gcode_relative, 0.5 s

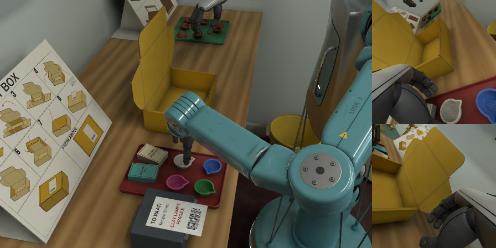R 489 -219 174, 14 10 -98, 79 58 17, 26, tips 15 26 124, 21 68 126, 4 67 125. L 459 240 68, 0 0 -100, -42 91 0, 65, tips 15 -7 125, 22 -86 125, 4 -87 125. Base. Camera 311 893 700, 16 -76 -64, -98 -21 0

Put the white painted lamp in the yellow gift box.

T1 G91 G1 X0.0 Y0.0 Z0.0 A0.0 B0.0 C0.0 S12.2
T1 M100 (thumb) 0.1 6.7 0.8
T1 M100 (index) 0.0 -9.4 0.4
T1 M100 (middle) 0.0 -7.9 0.1
T2 G91 G1 X-0.6 Y-4.7 Z-29.2 A0.0 B0.0 C0.0 S49.9
T2 M100 (thumb) 0.0 -11.4 0.1
T2 M100 (index) -1.0 9.4 0.1
T2 M100 (middle) 0.0 7.3 0.1
